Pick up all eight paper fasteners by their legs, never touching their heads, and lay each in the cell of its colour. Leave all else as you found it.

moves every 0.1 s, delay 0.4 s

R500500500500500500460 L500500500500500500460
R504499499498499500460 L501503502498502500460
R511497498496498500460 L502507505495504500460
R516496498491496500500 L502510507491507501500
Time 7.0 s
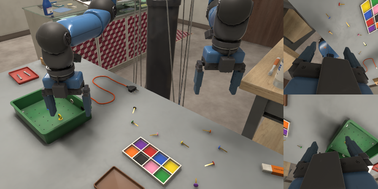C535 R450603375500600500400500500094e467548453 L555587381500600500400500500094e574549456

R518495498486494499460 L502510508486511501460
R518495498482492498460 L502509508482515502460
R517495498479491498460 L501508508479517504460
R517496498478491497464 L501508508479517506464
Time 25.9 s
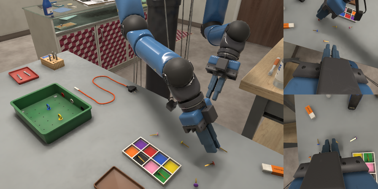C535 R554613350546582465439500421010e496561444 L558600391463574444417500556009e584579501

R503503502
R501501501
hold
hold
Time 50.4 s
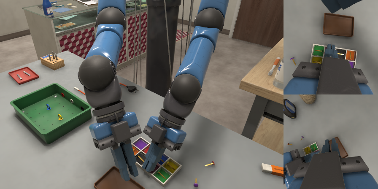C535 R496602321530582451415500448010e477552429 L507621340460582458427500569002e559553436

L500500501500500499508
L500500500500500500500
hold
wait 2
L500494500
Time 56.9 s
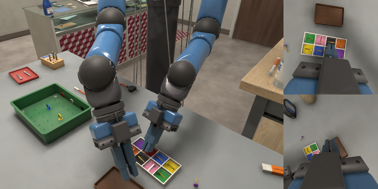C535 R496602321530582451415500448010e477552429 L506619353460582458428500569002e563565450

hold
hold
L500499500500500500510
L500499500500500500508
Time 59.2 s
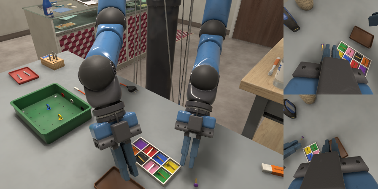C535 R496602321530582451415500448010e477552429 L533614335478569431405500530010e569567452

hold
hold
L500504501500501500500
L501508501500502500500
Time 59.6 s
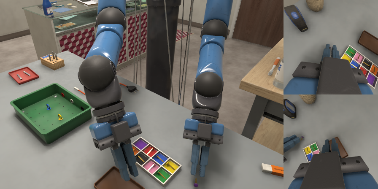C535 R496602321530582451415500448010e477552429 L538616332483567428403500523010e570566450

L501510500500502500500
L500511500
L500508501
L500504501
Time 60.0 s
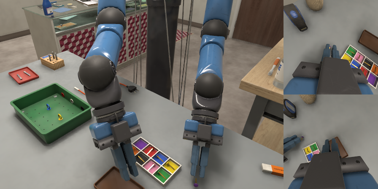C535 R496602321530582451415500448010e477552429 L538618332482567428403500525010e570566450

L500502501
hold
hold
L500500500500500500490
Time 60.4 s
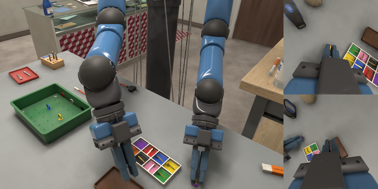C535 R496602321530582451415500448010e477552429 L538622332481567428403500526010e570566449

hold
hold
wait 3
L500495500
L500487500
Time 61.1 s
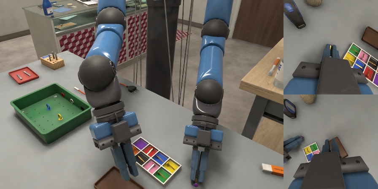C535 R496602321530582451415500448010e477552429 L538622332481567428403500526003e570566449

L495481504500502500500
L487480511500506500500
L477483519500510500500
L467488528500514500500
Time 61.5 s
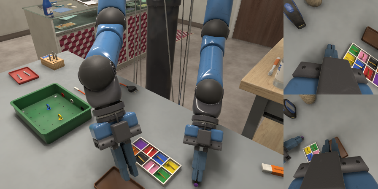C535 R496602321530582451415500448010e477552429 L538621332481567428403500526002e571566449

L460493533499517500500
L458497535500518500500
L458501535500518500500
L459505534500517501500
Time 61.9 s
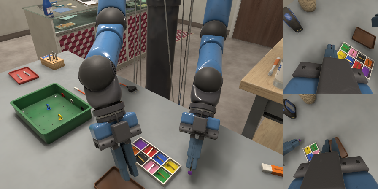C535 R496602321530582451415500448010e477552429 L532613336475567430406500534002e571568454

L465507530500513501500
L476507521500508500500
L486507513500505500500
L493505506
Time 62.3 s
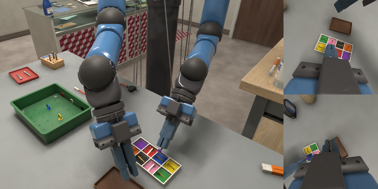C535 R496602321530582451415500448010e477552429 L514612352458567439418501557002e569572461

hold
hold
L500499500
hold
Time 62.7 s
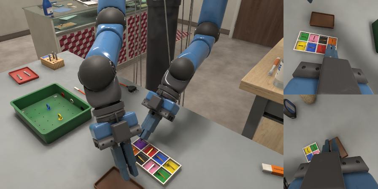C535 R496602321530582451415500448010e477552429 L502615362449567446427501569002e568573465

hold
L500504500
L500508500
L500509500
L500509500
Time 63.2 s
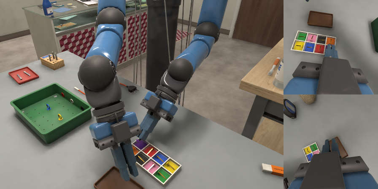C535 R496602321530582451415500448010e477552429 L502615362449567446427500569002e568573465

L500507500
L500505500
hold
hold
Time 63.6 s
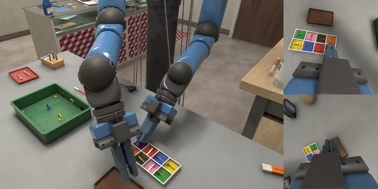C535 R496602321530582451415500448010e477552429 L502619362449567446427500569002e568573465

hold
L500500501501500500510
L500500501500500500508
hold
L500499500500500500500
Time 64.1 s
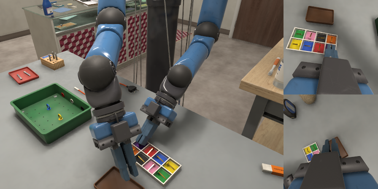C535 R496602321530582451415500448010e477552429 L502621362449567446427500569002e568572464

L500499500
hold
L500495500
L500486500
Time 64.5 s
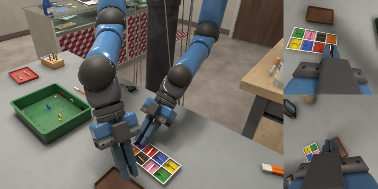C535 R496602321530582451415500448010e477552429 L502621362449567446427500569012e568572464

L502478502502500498500
L505474505505500496500
L508468509508500493500
L513462514512500489500
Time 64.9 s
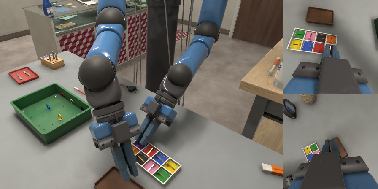C535 R496602321530582451415500448010e477552429 L502618362449567446427500569010e568572464

L514464515511500489500
L511472512507500493500
L507483508504500496500
L503491503
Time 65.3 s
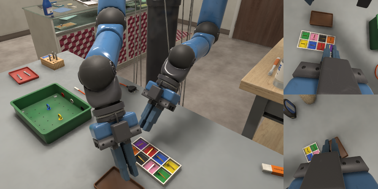C535 R496602321530582451415500448010e477552429 L504606365455576453427500569010e568572464

L501496501
hold
hold
hold
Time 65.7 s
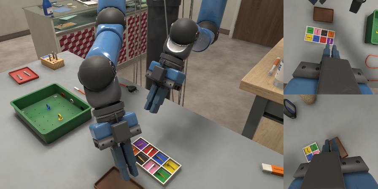C535 R496602321530582451415500448010e477552429 L509595369463584460427500569010e566571461

hold
hold
hold
hold
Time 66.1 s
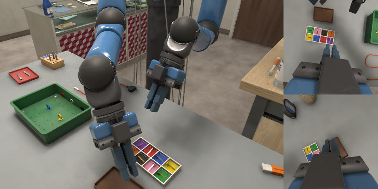C535 R496602321530582451415500448010e477552429 L509595370463584460427500569010e566571461

hold
hold
hold
hold
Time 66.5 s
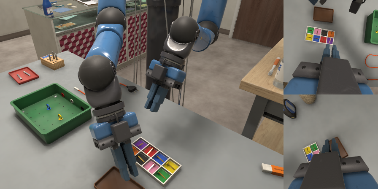C535 R496602321530582451415500448010e477552429 L509595370463584460427500569010e566570460

done
